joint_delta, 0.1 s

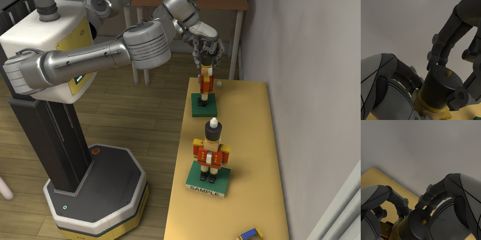R joints 108 22 -83 106 69 -85 105, 569 174 273, 0 0 -100, 100 8 0, 49, tips 13 19 134, 26 83 135, 7 84 136, -11 45 62. L joints 52 85 -55 124 -129 25 -69, 571 182 212, 20 -81 -55, -97 -24 0, 37, tips 14 -24 134, 26 -77 135, 7 -77 135, -11 -46 60. Torso joints 640. Base. Camera 689 -834 899, -16 70 -70, 98 21 -1

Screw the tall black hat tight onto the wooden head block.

R454560520529477664225504t500498500i500502500m500501500r500500501 L499500501500499499501485t498460485i498520495m499518493r500500500 B500500500
